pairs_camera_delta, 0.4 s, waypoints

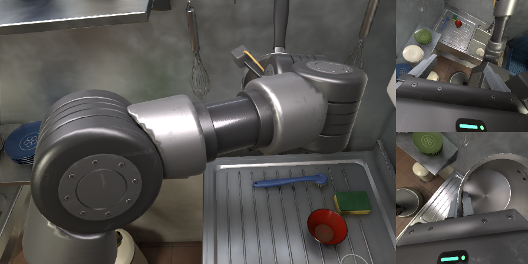R 111 -36 616, -8 13 99, 59 -79 15, 8. L -469 -11 361, 76 38 53, 14 70 -70, 110. Camera 1873, -11 -64 -76

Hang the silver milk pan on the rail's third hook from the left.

R: position x=+34 y=+7 z=+120 rotation rx=+24.0 ry=-0.8 rz=-7.3 grip=-8 | L: position x=+0 y=+0 z=+0
